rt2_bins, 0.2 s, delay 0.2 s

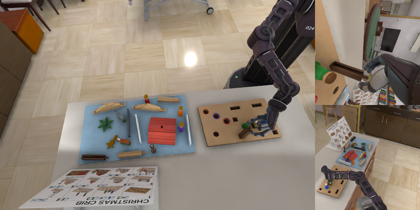R 720 -260 875, 32 -75 -58, 92 39 1, 33, tips 12 16 104, 20 62 106, 5 62 105, -8 34 55, -18 33 50. Base. Camera 1079 -525 1597, -44 -20 -87, -28 96 -7

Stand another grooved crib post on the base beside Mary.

0 128 128 133 128 128 128 150 128 128 128 128 128 128 128 128 128 128 128 128 128 128 128 128 128 128
